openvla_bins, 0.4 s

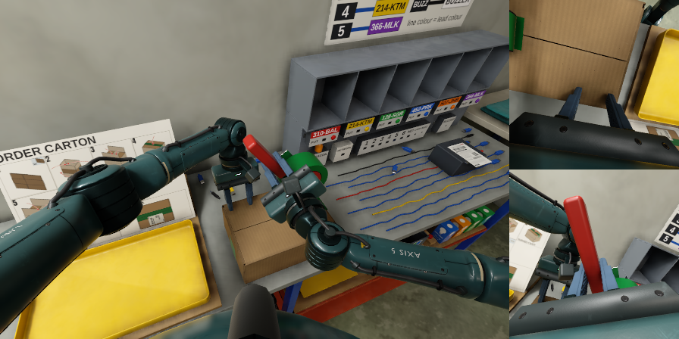R 38 -15 539, -36 -65 67, 77 -61 -19, 22. L -40 91 686, 8 85 53, -93 25 -26, 45. Base. Head 0 44. Camera 659, 0 -72 -69

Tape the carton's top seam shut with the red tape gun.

105 147 133 143 151 103 0 128 128 128 128 128 128 106 128 128 128 128 128
